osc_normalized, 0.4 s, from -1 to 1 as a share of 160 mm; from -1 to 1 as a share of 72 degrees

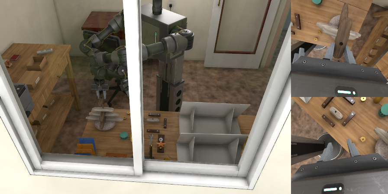R 287 9 140, -7 52 -85, 99 13 0, 46. L 519 -38 235, 1 1 -100, 70 -71 0, 31. Base. Camera 1187 1139 1323, -52 -57 -64, -74 68 -1

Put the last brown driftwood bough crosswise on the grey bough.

[0.000, 0.000, 0.000, 0.000, 0.000, 0.000, 0.16, 0.001, 0.000, -0.087, 0.000, 0.000, 0.000, 1.00, 0.000, 0.000, 0.000]
